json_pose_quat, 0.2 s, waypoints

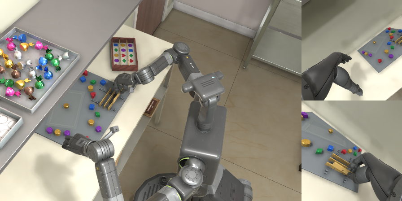R 473 -240 92, 8 -2 -100, 97 -23 8, 0, tips 15 39 124, 24 52 125, 7 53 125, -10 40 60, -21 40 54. L 495 240 267, 6 -17 -98, -94 33 -11, 96, tips 15 12 123, 21 -106 124, 4 -106 125, -13 -107 122, -28 -104 102. Base. Camera 217 907 1495, 5 -63 -77, -96 -24 13
{"right": {"position": [0.473, -0.240, 0.092], "rotation": [0.032, 0.784, 0.619, 0.026], "gripper": 0.000, "thumb": [0.015, 0.039, 0.124], "index": [0.024, 0.052, 0.125], "middle": [0.007, 0.053, 0.125], "ring": [-0.010, 0.040, 0.060], "little": [-0.021, 0.040, 0.054]}, "left": {"position": [0.495, 0.240, 0.267], "rotation": [0.026, 0.572, -0.815, 0.089], "gripper": 0.096, "thumb": [0.015, 0.012, 0.123], "index": [0.021, -0.106, 0.124], "middle": [0.004, -0.106, 0.125], "ring": [-0.013, -0.107, 0.122], "little": [-0.028, -0.104, 0.102]}, "base": [0.000, 0.000, 0.000]}

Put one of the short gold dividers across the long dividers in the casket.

{"right": {"position": [0.484, -0.291, 0.097], "rotation": [0.033, 0.831, 0.555, 0.023], "thumb": [0.016, 0.051, 0.120], "index": [0.022, 0.047, 0.123], "middle": [0.006, 0.048, 0.122], "ring": [-0.010, 0.041, 0.057], "little": [-0.021, 0.041, 0.052]}, "left": {"rotation": [0.026, 0.572, -0.815, 0.088]}}
